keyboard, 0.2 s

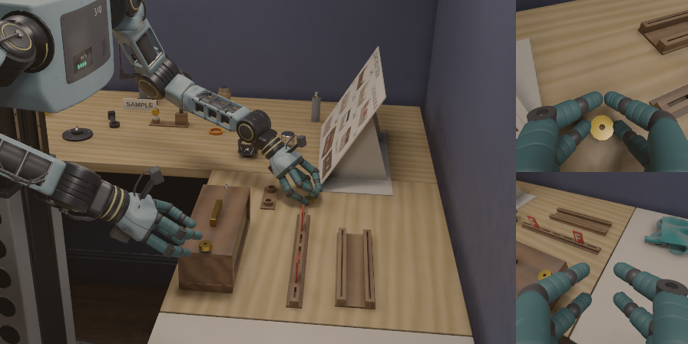R -116 687 1138, 77 57 27, 32 0 -95, 23, tips 19 -20 131, 19 20 131, -19 20 132, -19 -19 131. L 146 867 1651, 67 64 -38, -50 0 -87, 0, tips 18 10 129, 19 -7 128, -19 -19 132, -19 19 132. Base. Camera 895, 1 44 90, 100 -1 0

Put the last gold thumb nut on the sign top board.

R> x1 L> z12 middle 0 2 0 ring 0 -2 0
